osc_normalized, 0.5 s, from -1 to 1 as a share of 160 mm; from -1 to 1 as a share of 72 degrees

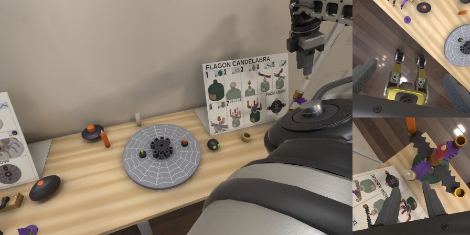R 133 -745 1075, -32 -25 -91, -60 80 0, 36. L 399 64 1299, 0 0 -100, 0 -100 0, 110. Base. Head -48 41. Camera 96 -62 1319, 50 -56 -66, -74 -67 0

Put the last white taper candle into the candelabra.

[0.561, 0.465, 0.012, 0.005, -0.001, 0.278, 0.29, 0.000, 0.000, 0.000, 0.000, 0.000, 0.000, -1.00, 0.000, 0.000, 0.000, 0.000, 0.000]
